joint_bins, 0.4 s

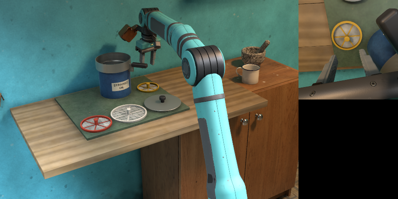R joints -10 22 70 3 80 -21, 894 156 138, 12 8 -99, -51 86 1, 49. Base. Camera -861 366 827, 89 -11 -44, -14 -99 -4

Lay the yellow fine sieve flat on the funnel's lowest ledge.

127 136 130 120 136 145 113 128 128 128
